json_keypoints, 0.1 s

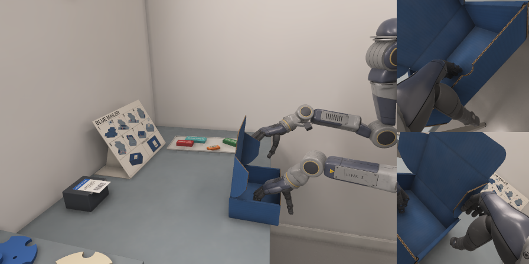R 487 -118 942, 33 23 -91, 85 35 40, 61, tips 15 8 125, 20 84 125, 4 85 125, -13 86 121, -27 89 109. L 430 63 818, -1 -1 -100, -95 32 1, 96, tips 15 12 123, 21 -106 124, 4 -107 125, -13 -106 121, -28 -105 102. Base. Camera 482 865 1388, 25 -90 -35, -97 -26 -3
{"right": {"points": [447.0, -146.4, 1051.4, 452.6, -132.8, 925.5, 521.4, -104.0, 958.0], "thumb": [15.1, 8.1, 124.6], "index": [20.2, 83.6, 124.8], "middle": [4.0, 85.5, 125.5], "ring": [-12.8, 85.6, 121.3], "little": [-27.1, 88.5, 109.2]}, "left": {"points": [432.2, 63.4, 937.8, 375.5, 81.2, 818.5, 485.3, 43.8, 817.1], "thumb": [15.2, 12.0, 122.8], "index": [20.7, -106.1, 123.9], "middle": [3.8, -107.1, 125.3], "ring": [-12.8, -106.4, 121.4], "little": [-28.3, -104.5, 102.1]}, "base": [0.0, 0.0, 0.000]}

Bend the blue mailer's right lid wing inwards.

{"right": {"points": [472.9, -178.5, 1058.2, 456.7, -164.3, 933.2, 528.7, -131.6, 954.4], "index": [22.5, 83.4, 125.2], "middle": [4.0, 85.6, 125.5], "ring": [-12.7, 85.8, 121.3], "little": [-27.1, 88.0, 109.3]}, "left": {"points": [434.0, 63.6, 927.7, 371.6, 82.6, 811.4, 481.1, 45.0, 804.4], "thumb": [15.0, 12.4, 123.0], "index": [20.6, -106.3, 124.5], "middle": [4.0, -108.0, 126.4], "ring": [-12.7, -106.5, 121.3], "little": [-28.2, -104.4, 102.1]}, "base": [0.0, 0.2, 0.000]}
